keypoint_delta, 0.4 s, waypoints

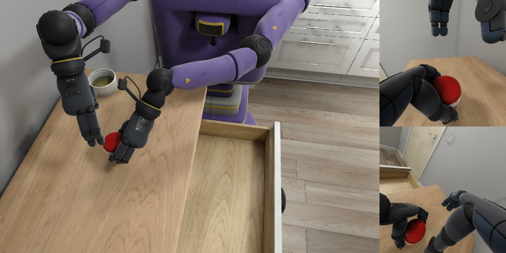R -220 513 416, 4 100 1, 21 1 -98, 83, tips 17 -11 104, 26 92 107, 7 92 107. L -197 635 426, -61 79 -4, -4 2 100, 55, tips 17 -3 106, 26 -73 107, 7 -73 107. Camera 1575, -2 79 61, 100 2 0

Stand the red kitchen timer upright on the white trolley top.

R500500500 L501507500501499485500500514t501472498i500520496m500510499
